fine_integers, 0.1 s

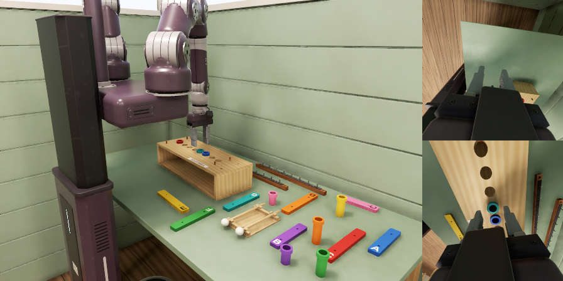R 334 24 909, 1 1 -100, 100 -7 1, 48. L 141 445 1015, 0 0 -100, 100 -6 0, 37. Base. Camera -427 -946 1298, 62 73 -30, 76 -65 0
33362,2424,90892,-22910,-21407,-236,4810,14112,44539,101530,-22912,-21477,21,3739,0,0,0

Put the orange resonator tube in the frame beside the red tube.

32911,-3080,90635,-22966,-21460,-134,4810,14103,44534,101538,-22908,-21477,19,3739,-5,-4,-1
